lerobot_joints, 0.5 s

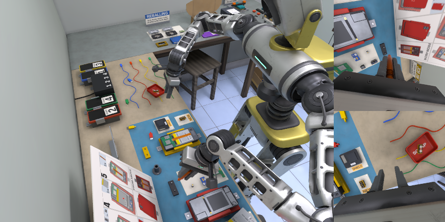R joints 45 71 -66 125 -123 75 52, 373 -288 880, 23 -2 -97, 3 -100 2, 30. L joints 47 59 -61 130 -132 78 136, 415 195 934, 44 -12 -89, 84 -29 45, 14. Torso joints 448. Base. Camera 523 553 1615, -12 -69 -71, -98 20 -3
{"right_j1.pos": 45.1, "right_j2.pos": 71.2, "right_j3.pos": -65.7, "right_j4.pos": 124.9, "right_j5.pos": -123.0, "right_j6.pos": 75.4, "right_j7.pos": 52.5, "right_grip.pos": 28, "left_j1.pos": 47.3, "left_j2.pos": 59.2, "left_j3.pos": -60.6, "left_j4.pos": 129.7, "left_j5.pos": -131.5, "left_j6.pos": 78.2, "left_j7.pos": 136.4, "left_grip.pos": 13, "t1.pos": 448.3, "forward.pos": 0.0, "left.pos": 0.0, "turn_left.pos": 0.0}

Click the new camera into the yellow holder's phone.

{"right_j1.pos": 47.2, "right_j2.pos": 51.4, "right_j3.pos": -69.0, "right_j4.pos": 126.5, "right_j5.pos": -121.3, "right_j6.pos": 92.7, "right_j7.pos": 61.7, "right_grip.pos": 28, "left_j1.pos": 47.3, "left_j2.pos": 59.2, "left_j3.pos": -60.6, "left_j4.pos": 129.7, "left_j5.pos": -131.5, "left_j6.pos": 78.2, "left_j7.pos": 136.4, "left_grip.pos": 0, "t1.pos": 448.3, "forward.pos": 0.0, "left.pos": 0.0, "turn_left.pos": 0.0}
